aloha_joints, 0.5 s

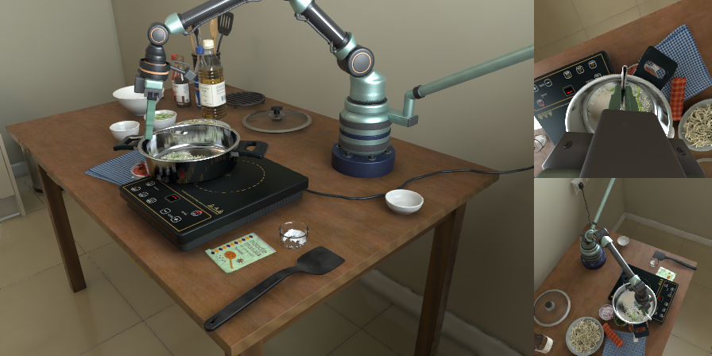R joints 26 40 71 56 0, 508 -251 165, 20 -10 -97, -44 -90 0, 7. Camera 948 721 556, -57 -69 -45, -76 65 -3
[0.459, 0.695, 1.244, 0.976, 0.001, 0.08]

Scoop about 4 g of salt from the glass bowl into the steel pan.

[0.463, 0.337, 1.946, 0.084, 0.003, 0.00]
